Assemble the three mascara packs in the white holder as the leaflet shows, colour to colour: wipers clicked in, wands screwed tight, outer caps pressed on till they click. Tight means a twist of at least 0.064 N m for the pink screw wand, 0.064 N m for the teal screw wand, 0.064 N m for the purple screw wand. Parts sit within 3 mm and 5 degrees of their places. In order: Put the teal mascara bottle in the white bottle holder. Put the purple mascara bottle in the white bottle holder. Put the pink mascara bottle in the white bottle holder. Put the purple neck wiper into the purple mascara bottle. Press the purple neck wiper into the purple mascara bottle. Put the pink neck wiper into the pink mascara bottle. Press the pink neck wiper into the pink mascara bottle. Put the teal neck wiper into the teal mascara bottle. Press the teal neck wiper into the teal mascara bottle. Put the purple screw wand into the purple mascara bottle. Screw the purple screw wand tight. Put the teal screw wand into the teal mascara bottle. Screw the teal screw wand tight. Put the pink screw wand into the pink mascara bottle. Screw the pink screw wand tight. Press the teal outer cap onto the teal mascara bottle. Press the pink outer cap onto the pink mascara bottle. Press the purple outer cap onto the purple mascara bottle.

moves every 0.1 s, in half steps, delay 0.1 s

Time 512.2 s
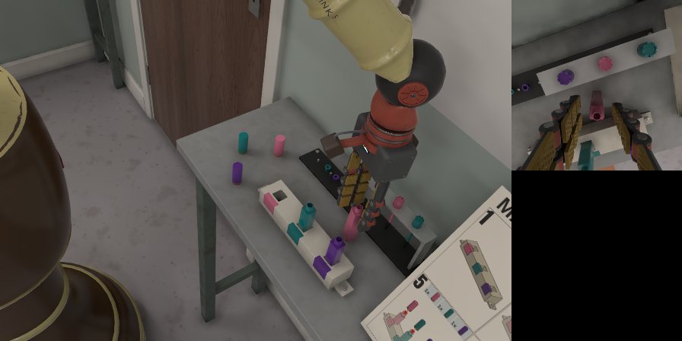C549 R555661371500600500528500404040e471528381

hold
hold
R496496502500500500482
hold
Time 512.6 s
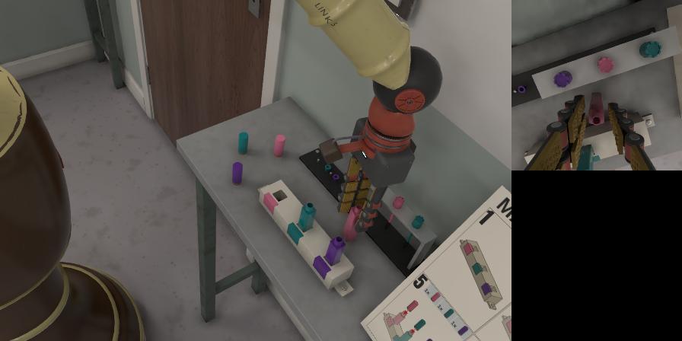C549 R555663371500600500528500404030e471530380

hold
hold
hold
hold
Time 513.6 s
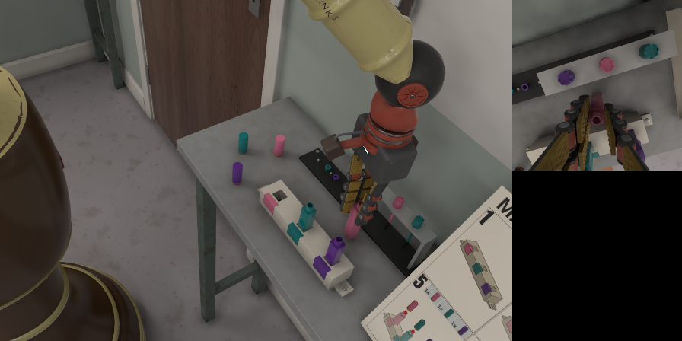C549 R555659371500600500530500405018e470528381

R464412518500486500500
R446416526500486500500
R436424529500486502500
R432434531500486502500
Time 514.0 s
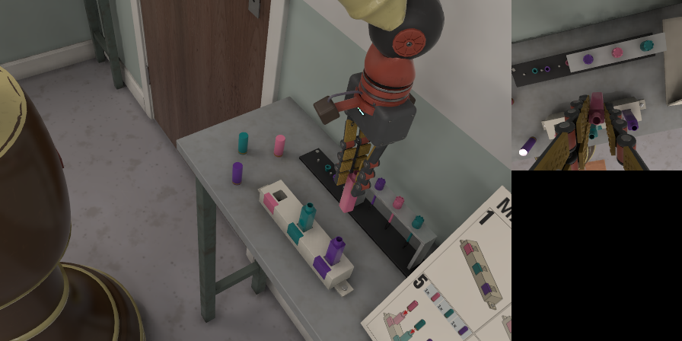C549 R548643374501600500539500408018e460515383

R426472533500486502500
R422512535500486502500
R424544535500486502500
R436554532500488502500
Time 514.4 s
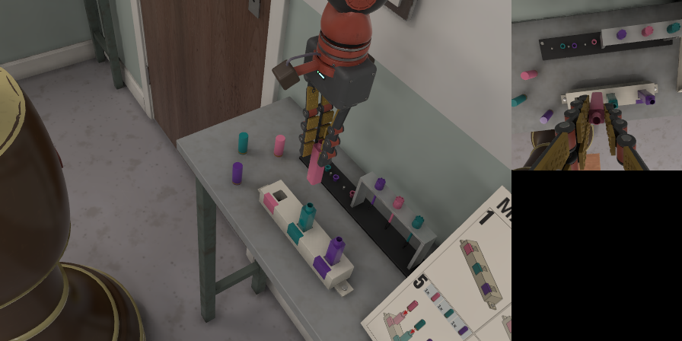C549 R533637381500600500548500412018e449505386

R454550520500492502500
R476538510500496500500
R490520502
hold
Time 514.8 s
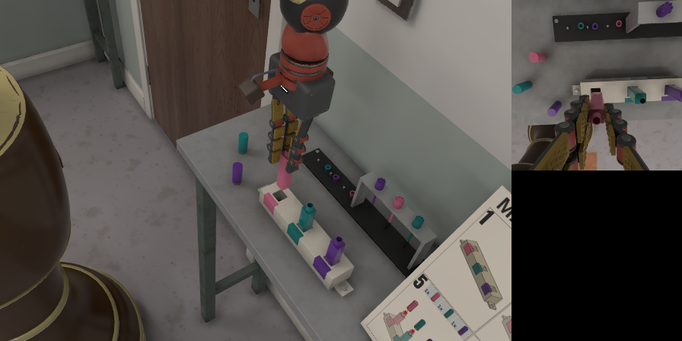C549 R524647386500600499554500416018e448506388

hold
hold
hold
hold
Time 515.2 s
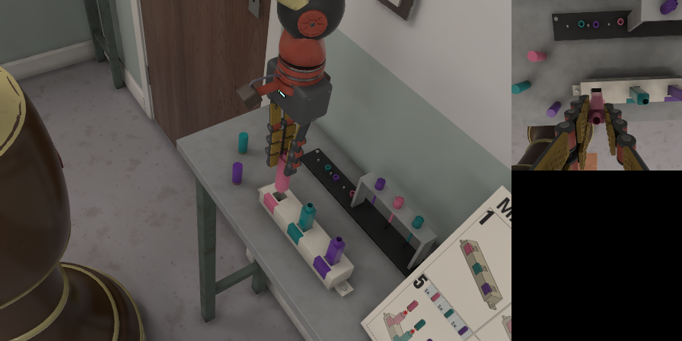C549 R524648386500600500554500416018e448506388

R498506502
R498514502
R498520502
R498518502
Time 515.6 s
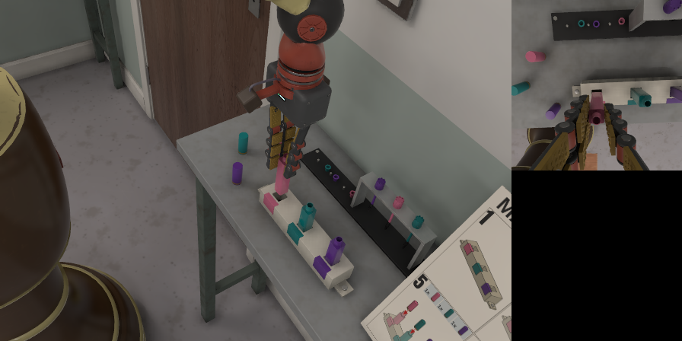C549 R524651386500600500554500416018e449507388

R496516502
R496514500
R496518500
R498526500
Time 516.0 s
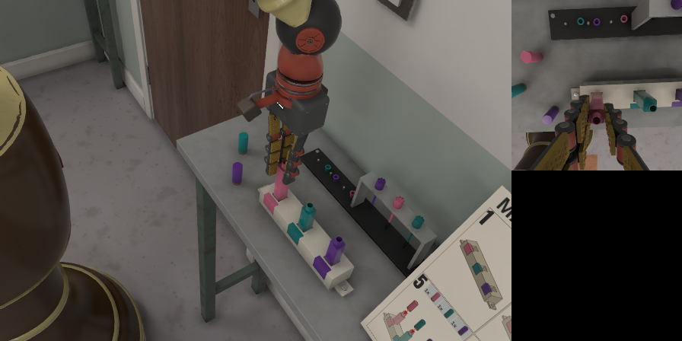C549 R524655386500600500554500416018e451510389

R498530500
R498528500
R498516500
hold
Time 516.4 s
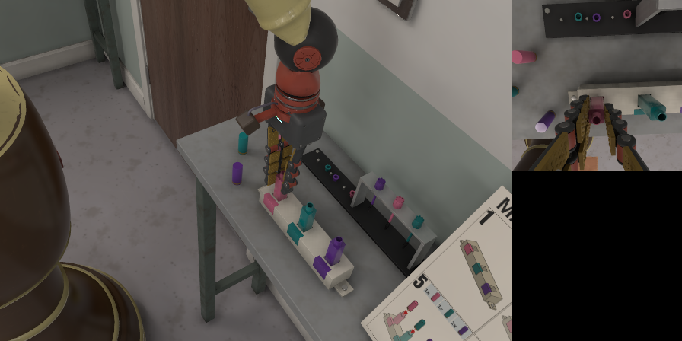C549 R524661386500600500554500416018e454513388

hold
R496498500500500500515
R496498500500500500513
hold
hold
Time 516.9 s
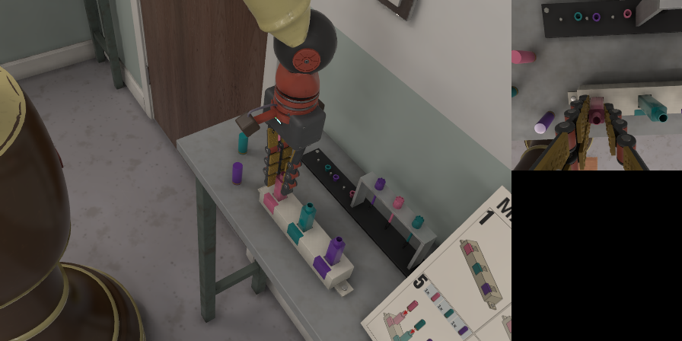C549 R524662386500600500554500416018e455514388

hold
hold
hold
hold
R498480502500512500500
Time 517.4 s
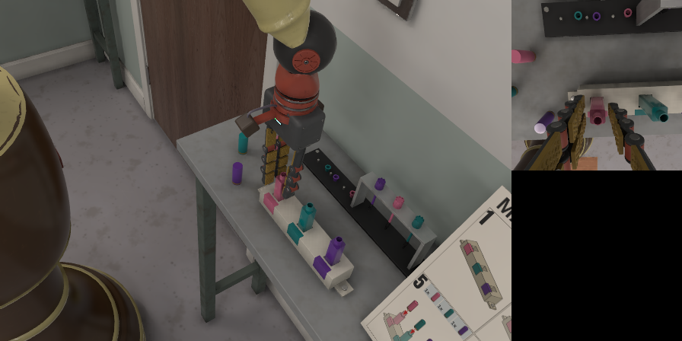C549 R524662386500600500554500416031e455514388

R498462502502526498500
R498450500502536498500
R498450500500538500500
R506456504500538500500
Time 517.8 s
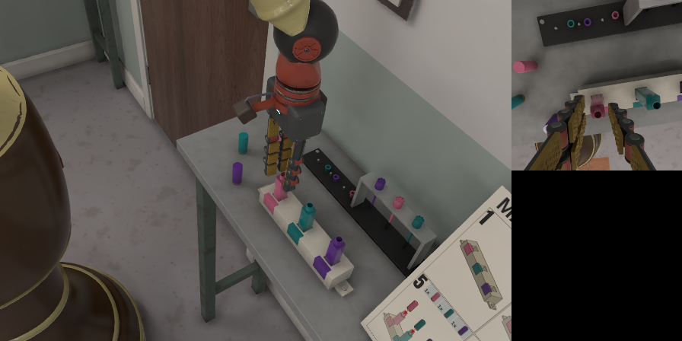C549 R524656386500600500540500408031e452510388

R514466510502538500488
R524482516502540500500
R534492520500540502500
R540498522500538500500
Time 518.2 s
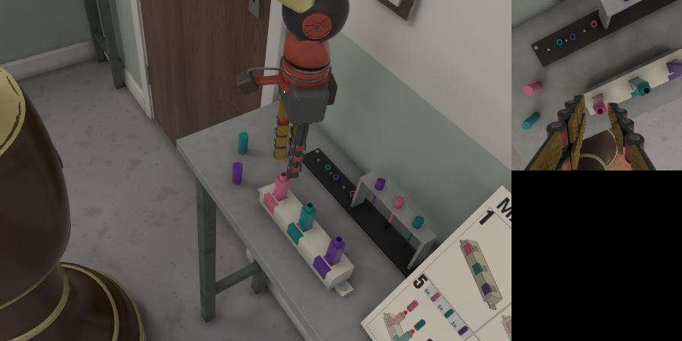C549 R527649388501600501512501401031e450508389

R540498522502538498500
R536504522502538498500
R534508520502538498500
R534514520500538498500
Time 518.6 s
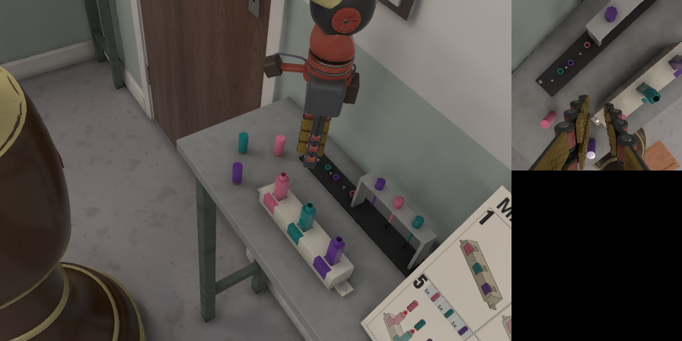C549 R536650393500600501484501401019e456512391

R534518518500538498500
R532524518502540500500
R530526518502540498500
R530526518502538498500
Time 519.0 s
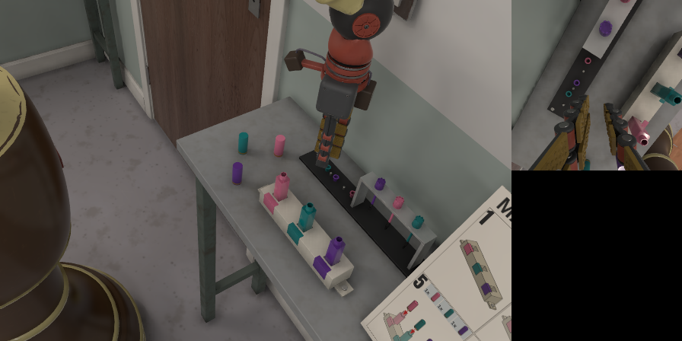C549 R543655397500600501457501410019e462518393

R530524518500538498500
R528526516500538498500
R522530514502534498500
R514536510502522498500
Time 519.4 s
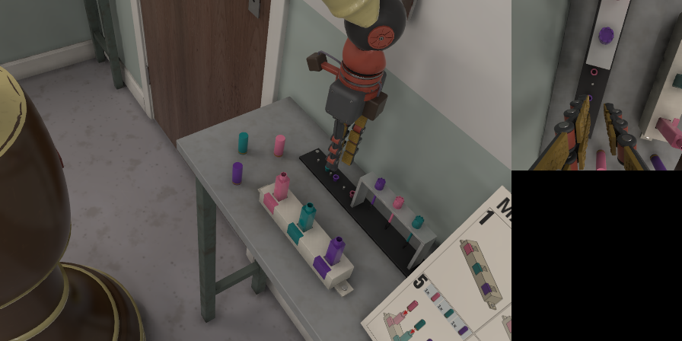C549 R550661400501600501433501426019e468525395

R508536506
R502522504
hold
hold
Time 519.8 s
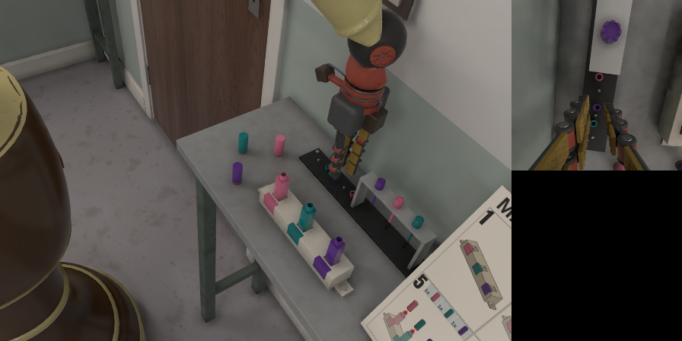C549 R553669402501600502426502433019e472531396

R496496500
R498500498
R498512498
R498522496
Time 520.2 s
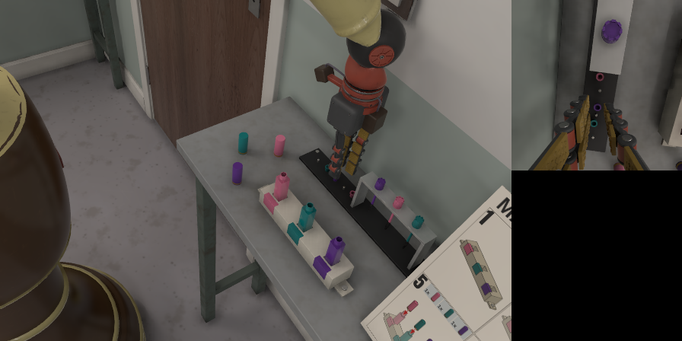C549 R553668402502600502426502432019e472531396

R498526498
R498520500
R496508500
R496500500
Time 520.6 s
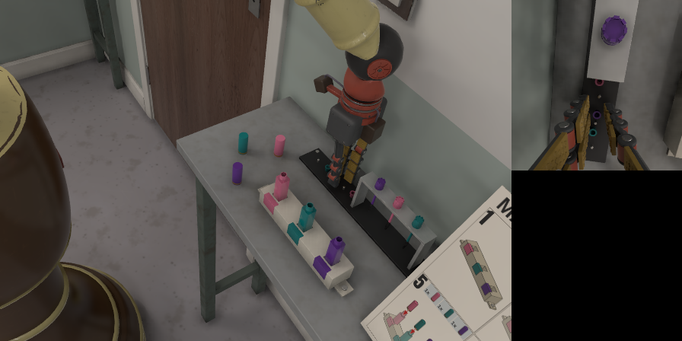C549 R553674401502600502426502432019e474534396

hold
R496496500500500500489
hold
hold
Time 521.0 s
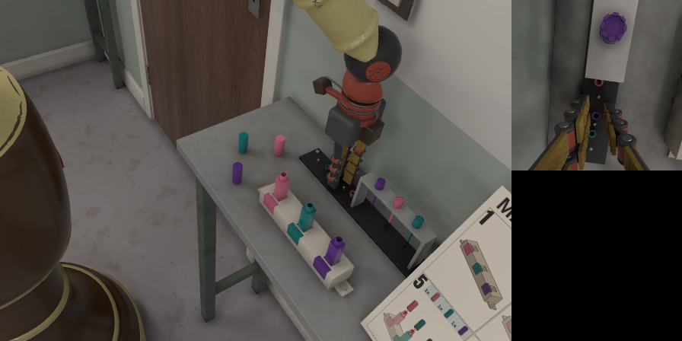C549 R553674401502600502426502432019e474534396

hold
hold
hold
hold
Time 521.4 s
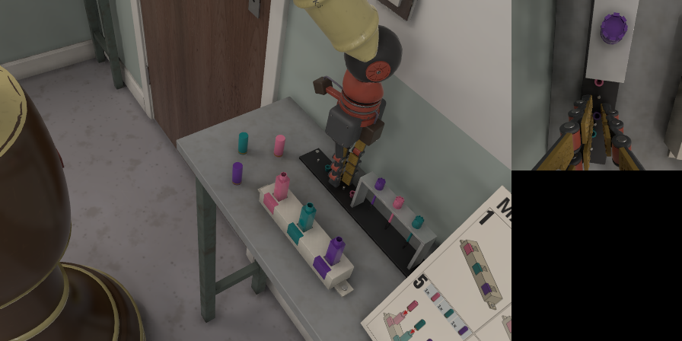C549 R553674401502600502426502432011e474534396

hold
R496478500498494500500
R496456500498488500500
R496424498500480500500
R496406494500474500500
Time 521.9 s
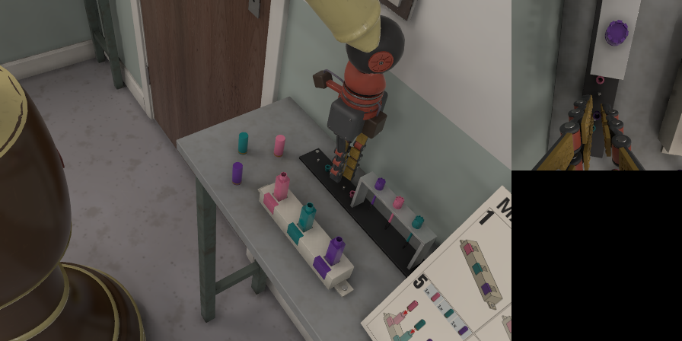C549 R553669401502600501430502428011e472532396

R498398484500472500500
R494408468500470500500
R488432440500470502500
R485456414500470502500
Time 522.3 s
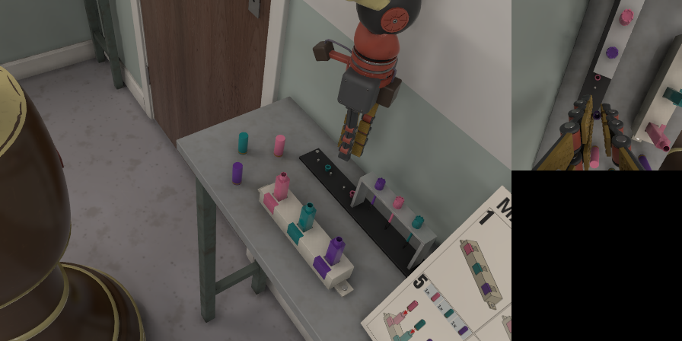C549 R552650396502600502447502415011e465521393

R485478402500470502500
R483488398500470500500
R483494400500470500500
R483492400498472500500
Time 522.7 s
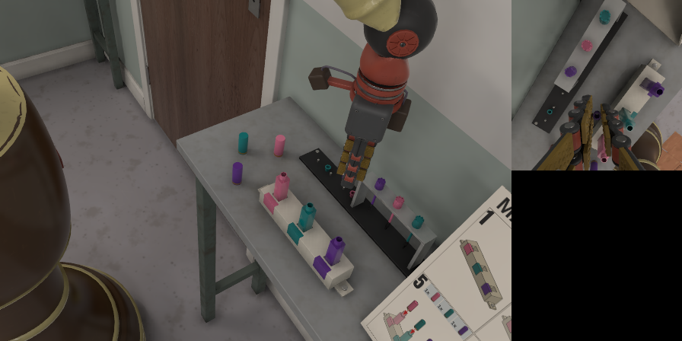C549 R549646376501600503467503406011e462518384

R483494402498472500500
R483498410498474500500
R486512440498482500500
R492524474498492500500
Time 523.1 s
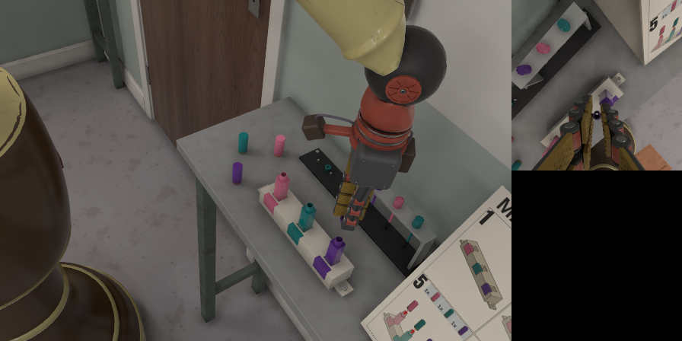C549 R546646356500600503485503401011e461518374

R496520496
hold
R498496500500500500500
R496494500
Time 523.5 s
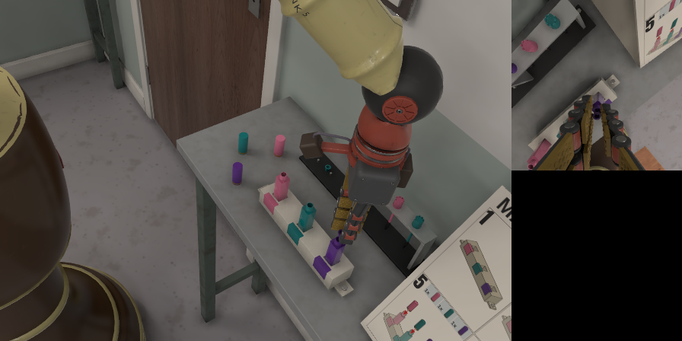C549 R546650354500600502487502401011e462520372

hold
hold
hold
R496502500
R496506500
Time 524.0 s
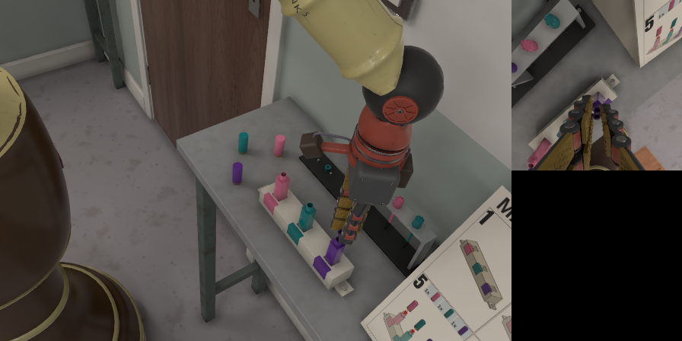C549 R546650354500600503487503401011e462520372

R496508500
R498506502
R498506502
R496504500
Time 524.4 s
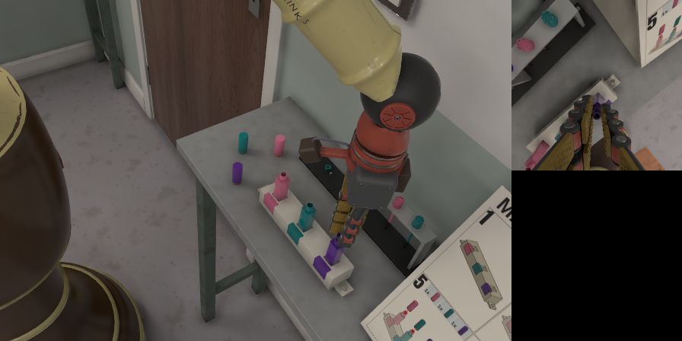C549 R546652354500600503487503401011e463521372

R496500500
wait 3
R498496500500500500508
hold
hold
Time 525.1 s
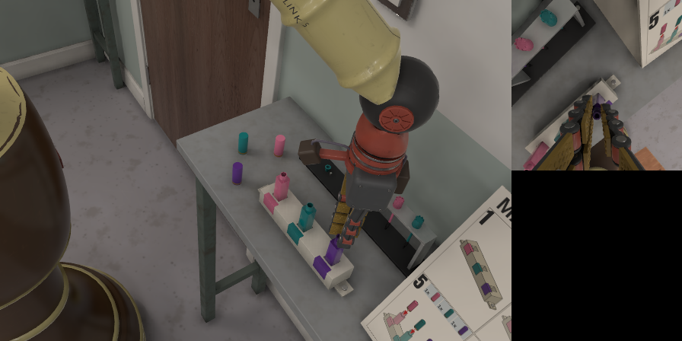C549 R546653354500600503487503401011e463521372

hold
hold
hold
hold
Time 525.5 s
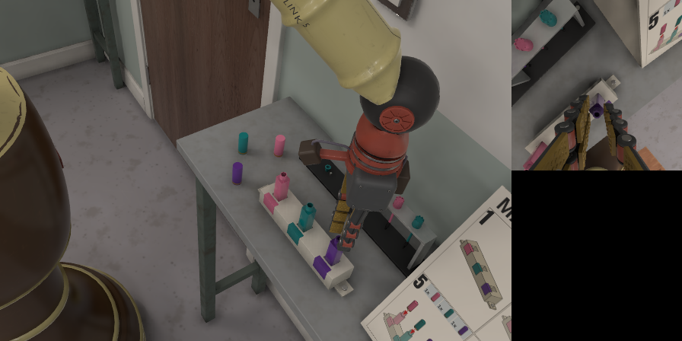C549 R546653354500600503487503401019e463521371

R496490500
R496482502
R496482514
R494492526
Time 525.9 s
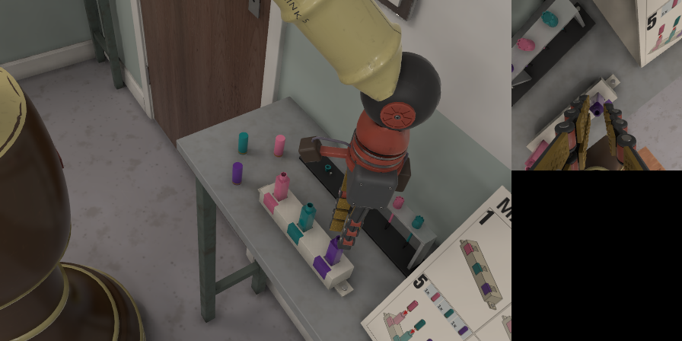C549 R546651354500600503487503401019e463521372

R492506522
R494514508
R494516500
R494516498
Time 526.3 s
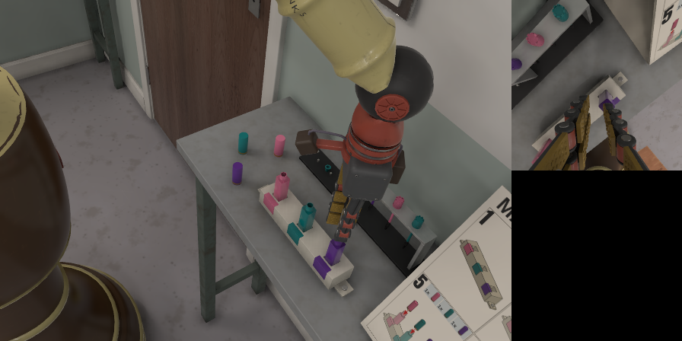C549 R545653358500600502487502401019e463520373

R492516500
R494514502
R498500504
R500488502
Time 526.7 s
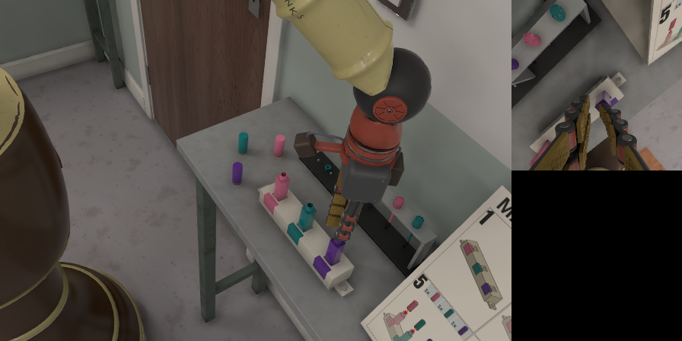C549 R545653357500600502487502401018e463521373

R502488488
R500490474
R496500478
R496506492
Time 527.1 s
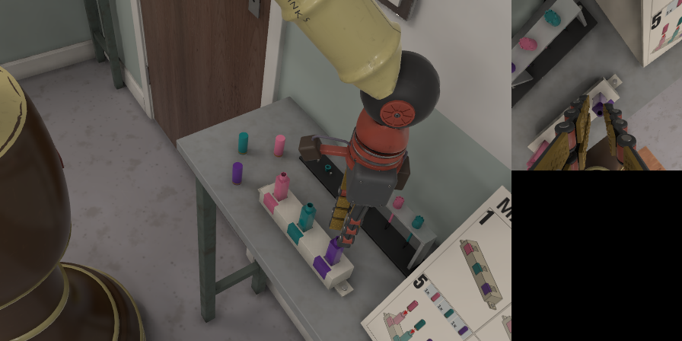C549 R546652354500600503487502401019e463521372

R498506502
hold
hold
R496496500500500498492
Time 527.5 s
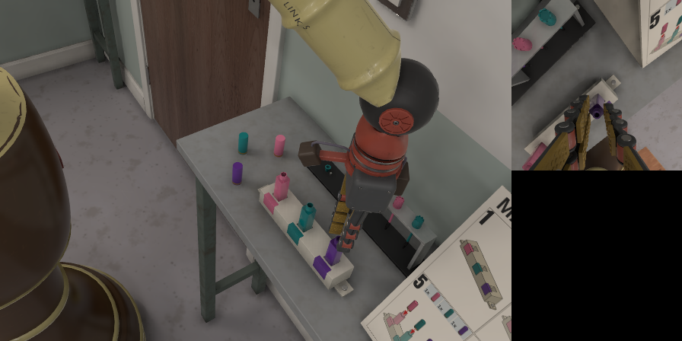C549 R546654354500600503487503401019e463522371

hold
hold
hold
hold
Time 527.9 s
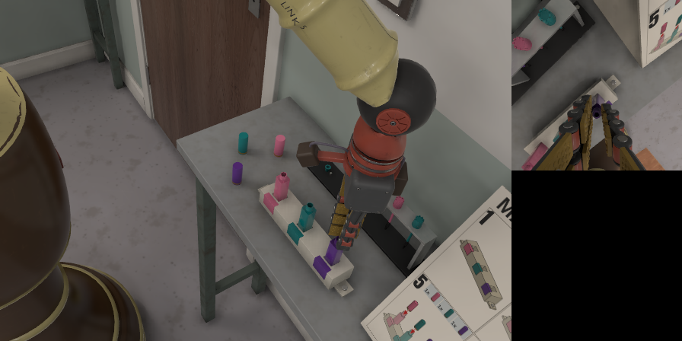C549 R545654354500600503487503401011e463521371

R498496500500500500497
hold
hold
hold
